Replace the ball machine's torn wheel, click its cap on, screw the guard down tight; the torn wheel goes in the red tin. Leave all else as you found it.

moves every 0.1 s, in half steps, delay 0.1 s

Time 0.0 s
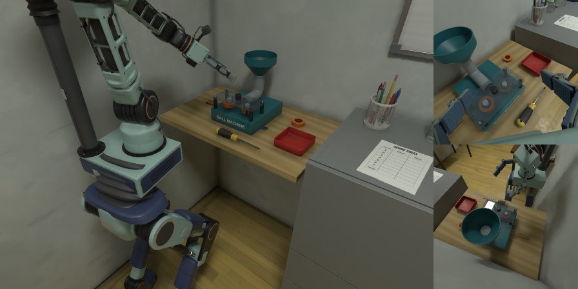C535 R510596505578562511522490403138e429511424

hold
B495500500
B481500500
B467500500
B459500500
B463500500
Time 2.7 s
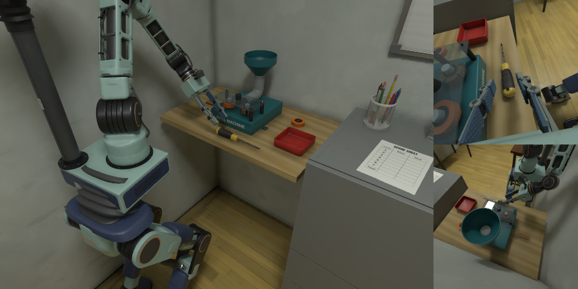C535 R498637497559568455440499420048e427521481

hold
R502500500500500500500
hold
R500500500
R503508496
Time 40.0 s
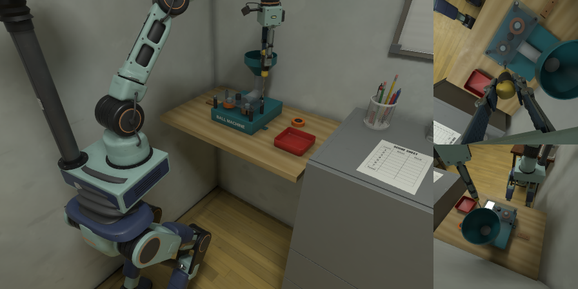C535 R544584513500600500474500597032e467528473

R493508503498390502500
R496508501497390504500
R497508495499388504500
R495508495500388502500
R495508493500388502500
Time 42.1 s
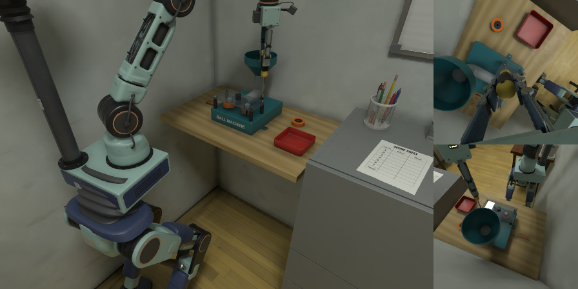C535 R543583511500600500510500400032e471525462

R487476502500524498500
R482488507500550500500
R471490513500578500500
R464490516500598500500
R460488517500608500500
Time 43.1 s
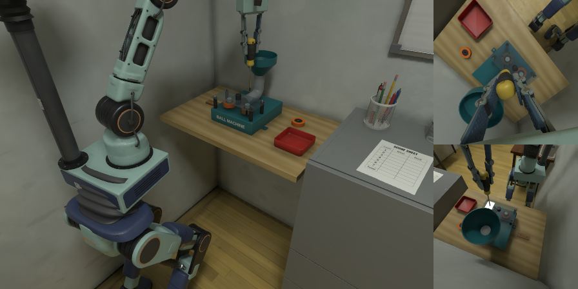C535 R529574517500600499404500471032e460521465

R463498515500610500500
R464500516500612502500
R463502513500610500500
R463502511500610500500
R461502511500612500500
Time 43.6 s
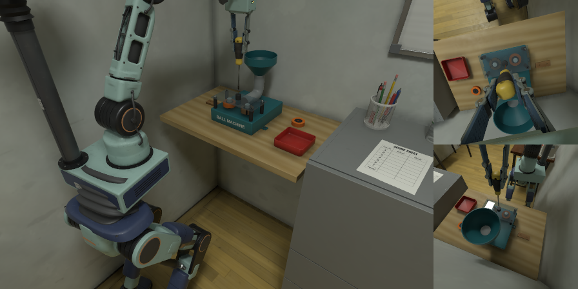C535 R519574521500600500426500568032e452518466

R463502511500612500500
R464504509500610500500
R462508507500612500500
R462512507500612500500
R462514507500612500500e466492496
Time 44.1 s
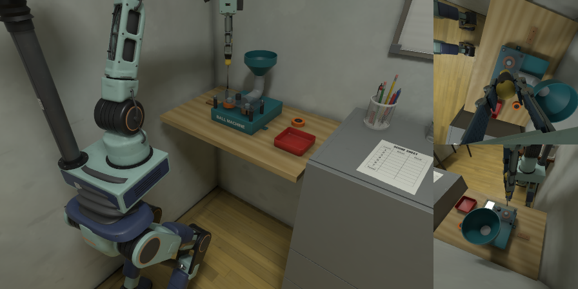C535 R508576524500600500520500598032e444515465

R464514507500612500500
R462512507500608500500
R464514506500598498500
R473514503500586500500
R483512503500564500500
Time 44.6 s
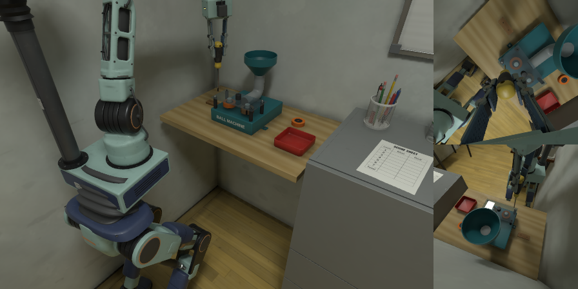C535 R498580526500600500594499535032e436513462

R492512500500542500500
R498508500500522500500
R500502500500508500500
hold
hold
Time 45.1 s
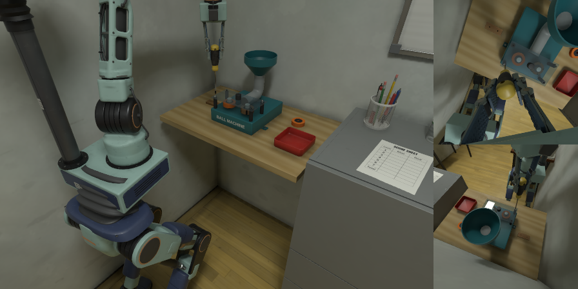C535 R496582526500600500600500501032e435513462

R498506500
R496514499
R496518499
R502518500500492502500
R504512503500454502500
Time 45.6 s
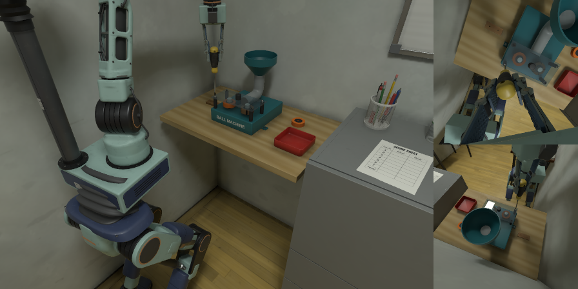C535 R495584526501600500600499501032e435513462

R501512504498414500500
R501512506498392500500
R503512505500388502500
R503512505500388502500
R499510506500390500500
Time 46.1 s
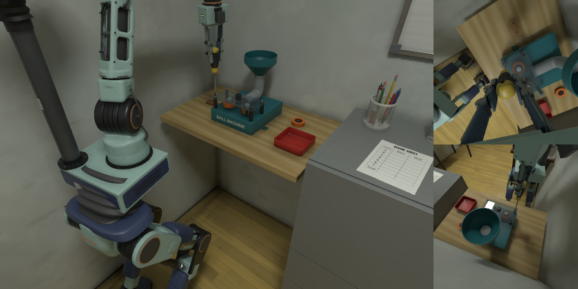C535 R496585527500600500573500568032e437513462

R497510506500390500500
R499510506500386502500
R499510506500386502500
R497510506500388502500
R497510506500388502500
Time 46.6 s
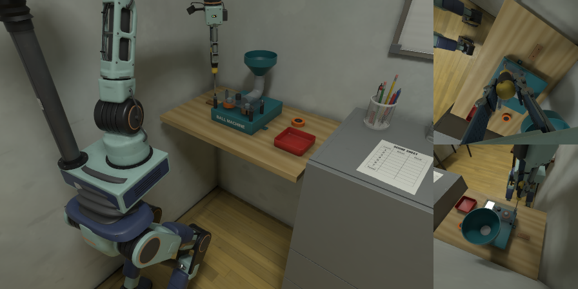C535 R496585528501600500480500598032e439513461

R495510503500386502500
R496510499502388502500
R496510499502388502500
R496510501500388502500
R496510501500388502500
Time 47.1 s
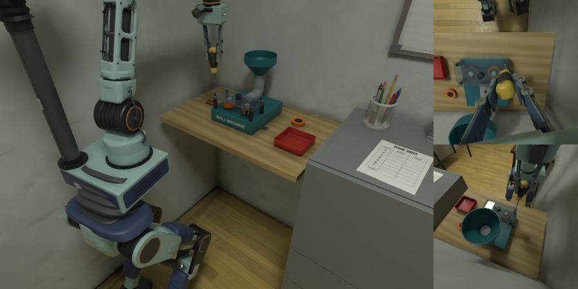C535 R495585528500600500406500533032e440513459

R496510499500388502500
R496510497500388502500
R496510497500388502500
R499510496500388502500
R499510496500388502500
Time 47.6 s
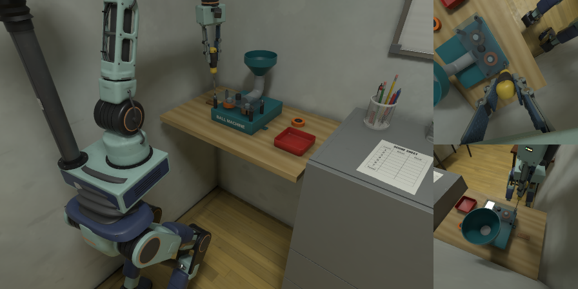C535 R494585527501600500423500436032e441512457

R501510496500388502500
R501510496500386502500
R503510496500396502500
R502510498500434502500
R502510500500476502500
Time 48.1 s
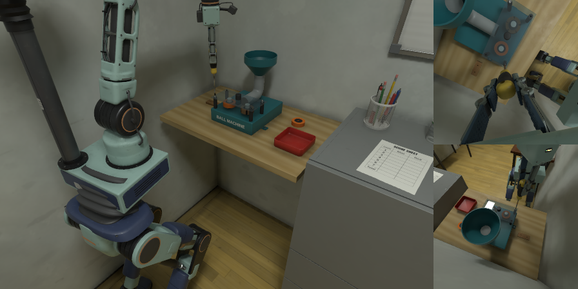C535 R494585526501600500514500401032e442512455

hold
hold
R500498500
R498486502500508500500
R497484504500548500500
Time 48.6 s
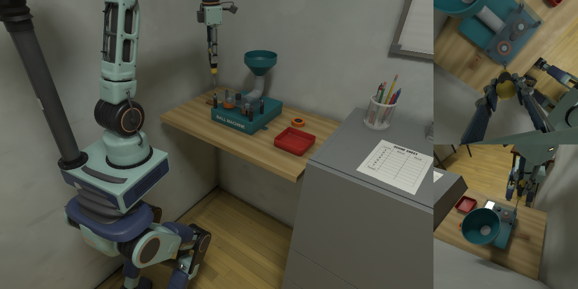C535 R494585526500600500525500403032e442512455

R499490504500592500500
R499498506500612500500
R499500506500616500500
R501500504500616500500e490502510
R503500505500616500500
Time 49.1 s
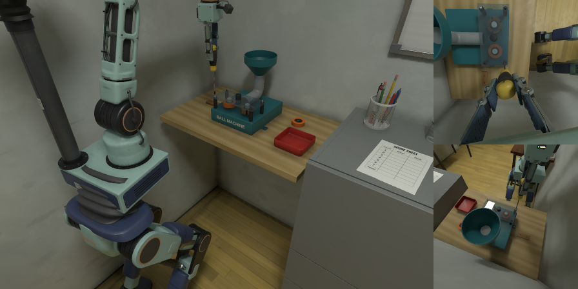C535 R493582527500600500449500414032e442512456

R499500504500616498500
R502500502500614498500
R506498503500618500500
R506500503500618500500
R506500501500618500500
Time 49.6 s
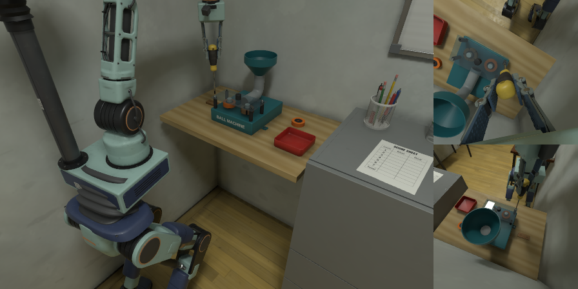C535 R494582528500600500400500504032e440513459

R502498498502616498500
R507498497502616500500
R507500497500616500500
R505500497500616500500
R503500496500616500500
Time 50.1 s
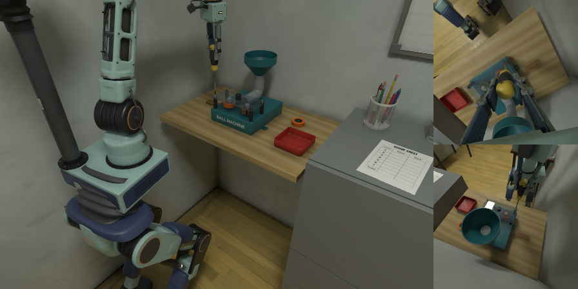C535 R496582528500600500458500591032e439513460

R503498494500616500500
R503500494500616500500
R499500494500618498500
R497500493500616498500
R497498495500616500500
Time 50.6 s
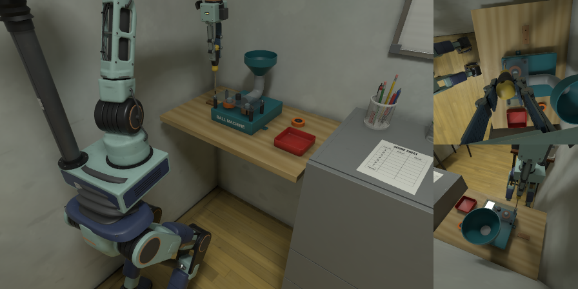C535 R496582527500600500560500580032e437513461

R496500497500608500500e488502510
R498500498500570500500
R500500498500524500500
R500500498500504500500
hold
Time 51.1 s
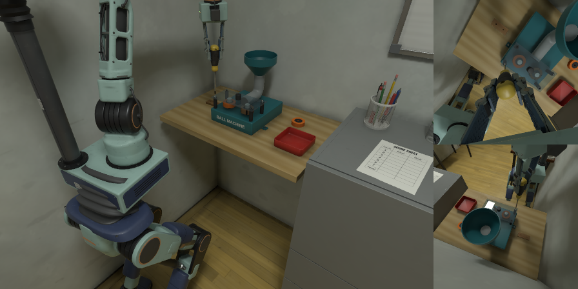C535 R496582526500600500598500518032e435513462

hold
R500504502
R498510502
R498516502
R500516502500492500500
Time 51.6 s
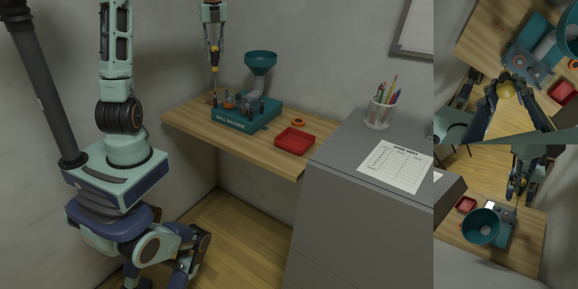C535 R496583526500600500598500518032e435513462

R504510503500452502500
R503508505500408502500
R503508507500388502500
R501508506500384500500
R499508506500384500500
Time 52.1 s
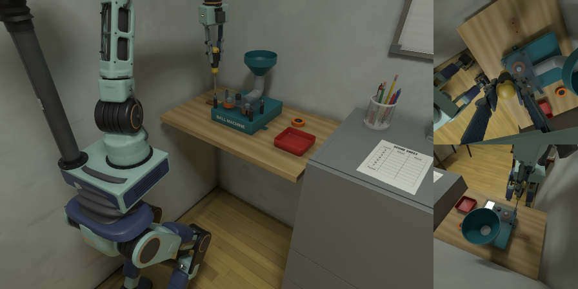C535 R496585527500600500574500567032e437513462

R500508508500384502500
R501508506500382502500
R499508504502380502500
R495508503502382500500
R495508503502382500500
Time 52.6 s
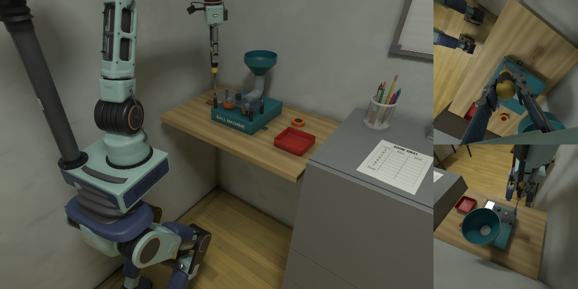C535 R496585528500600499475501597032e439513461

R497508506500382502500
R498506502502382502500
R496506499502384502500
R494506499502384500500
R494506501500382500500
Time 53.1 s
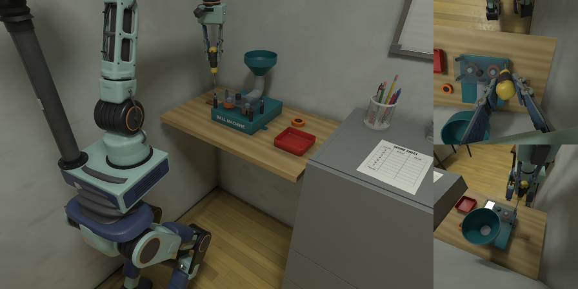C535 R495585528500600500403500523032e440513459

R496506499500380502500
R499506494502382502500
R499506494502382502500
R501506496500382502500
R502506498498382502500
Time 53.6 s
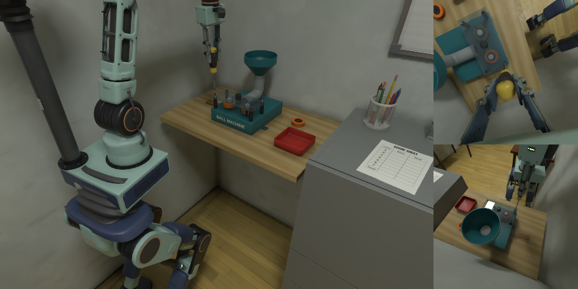C535 R494584527500600501435501424032e441512456

R501506494500382500500
R501504494502390500500
R500494498500432500500
R504482501500482502500
R499482504500544500500
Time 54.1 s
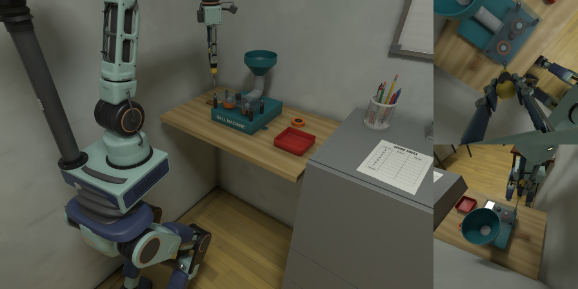C535 R494584526500600500523500403032e442512455

R499492504500592500500
R497498506500612500500
R499500504500614500500
R499500504500616498500
R499500504500616498500
